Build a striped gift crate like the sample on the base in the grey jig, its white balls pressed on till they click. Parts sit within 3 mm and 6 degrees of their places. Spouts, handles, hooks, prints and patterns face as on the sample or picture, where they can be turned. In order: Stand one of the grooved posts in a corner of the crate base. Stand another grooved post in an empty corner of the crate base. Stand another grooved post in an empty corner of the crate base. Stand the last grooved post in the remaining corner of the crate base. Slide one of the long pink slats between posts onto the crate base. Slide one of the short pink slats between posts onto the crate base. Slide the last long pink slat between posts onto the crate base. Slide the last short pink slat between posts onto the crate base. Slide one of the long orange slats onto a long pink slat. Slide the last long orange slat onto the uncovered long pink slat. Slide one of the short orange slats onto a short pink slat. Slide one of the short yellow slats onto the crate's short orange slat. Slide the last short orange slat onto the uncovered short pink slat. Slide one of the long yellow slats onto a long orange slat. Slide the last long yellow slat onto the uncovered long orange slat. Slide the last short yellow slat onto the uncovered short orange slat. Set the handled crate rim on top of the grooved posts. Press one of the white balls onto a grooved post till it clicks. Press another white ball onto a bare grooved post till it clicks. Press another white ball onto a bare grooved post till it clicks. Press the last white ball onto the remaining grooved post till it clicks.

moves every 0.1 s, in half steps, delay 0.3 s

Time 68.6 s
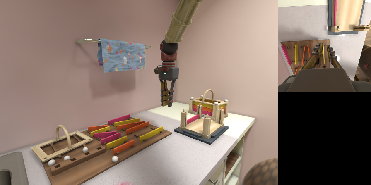C510 R531544430500600500567500426018e556415346

R398528459
R400530461
R401532459
R404534459
R403534460
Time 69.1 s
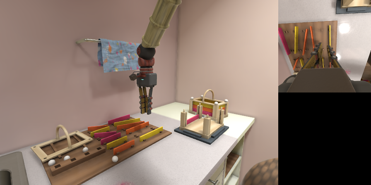C510 R504550419501600500567500426018e543418344

R404536461
R410538463
R419536468
R437526474
R460516483
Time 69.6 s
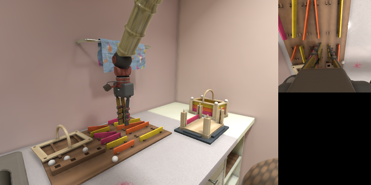C510 R478560409501600500567499426018e528424343

R480508490
R492502494
R497498498500498500500
hold
hold
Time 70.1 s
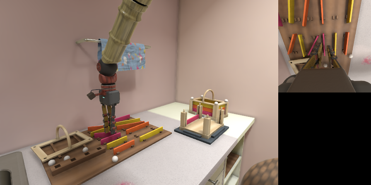C510 R465567404500600500567500426018e519430342

hold
hold
R506500499
R504506501499500502500
R504518501
R503530502500502503500
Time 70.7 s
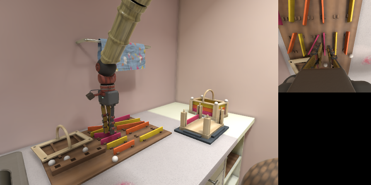C510 R464567404501600500568500427018e518431342

R504534501500502503482
R503524500
R503512500
hold
hold
